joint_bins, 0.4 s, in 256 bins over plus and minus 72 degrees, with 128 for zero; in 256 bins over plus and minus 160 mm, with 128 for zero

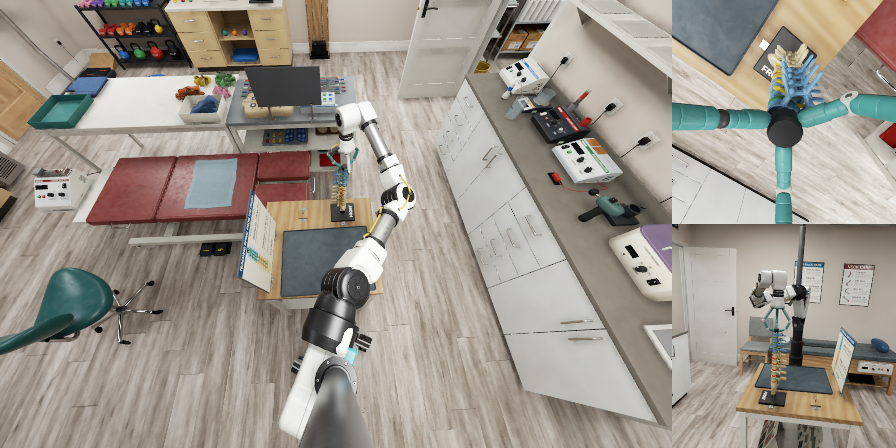R joints -55 72 86 70 -111 114 -164, 219 -780 1196, 0 0 -100, 53 -85 0, 24, tips 0 -19 167, 17 10 168, -16 9 167. Torso joints 524. Base. Head -69 61. Camera -5 -76 2030, 17 -44 -88, -94 -35 0

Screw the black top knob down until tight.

131 128 126 128 127 129 163 14 128 128 128 128 128 128 129 127 128 128 128 128 128 128 128
